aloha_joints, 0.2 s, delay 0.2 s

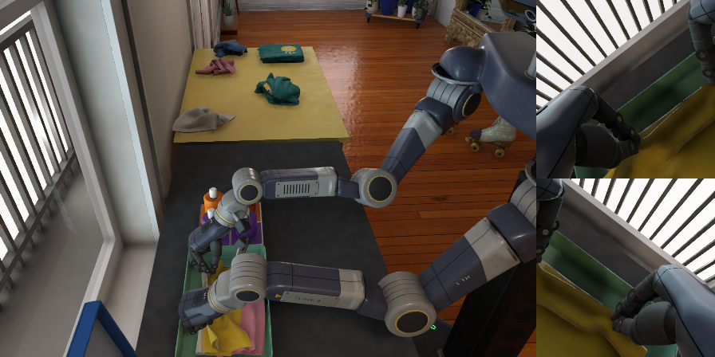R joints -31 60 39 41 -23 -58 -2, 689 17 57, -5 15 -99, 99 16 -3, 0, tips 16 41 125, 23 48 125, 7 53 126, -10 43 56, -22 42 51. L joints 5 50 -8 52 18 -67 -5, 689 159 58, -6 -15 -99, -99 14 3, 0, tips 15 -40 125, 23 -45 124, 8 -49 126, -10 -43 56, -22 -41 51. Torso joints 556. Base. Camera 579 713 848, -4 -80 -60, -100 5 0
[0.081, 0.873, -0.135, 0.900, 0.315, -1.169, -0.084, 0.00, 0.015, -0.040, 0.125, 0.023, -0.045, 0.124, 0.008, -0.049, 0.126, -0.010, -0.043, 0.056, -0.022, -0.041, 0.051, -0.540, 1.042, 0.683, 0.713, -0.400, -1.014, -0.035, 0.00, 0.016, 0.041, 0.125, 0.023, 0.048, 0.125, 0.007, 0.053, 0.126, -0.010, 0.043, 0.056, -0.022, 0.042, 0.051, 0.556, 0.000, 0.000, 0.000]

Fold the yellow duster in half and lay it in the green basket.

[0.077, 0.905, -0.133, 0.849, 0.319, -1.151, -0.092, 0.00, 0.017, -0.061, 0.117, 0.021, -0.039, 0.122, 0.005, -0.040, 0.121, -0.010, -0.043, 0.056, -0.021, -0.041, 0.052, -0.514, 1.071, 0.675, 0.653, -0.409, -0.990, -0.027, 0.00, 0.017, 0.062, 0.117, 0.021, 0.041, 0.122, 0.005, 0.043, 0.121, -0.010, 0.043, 0.056, -0.022, 0.042, 0.051, 0.556, 0.000, 0.000, 0.000]
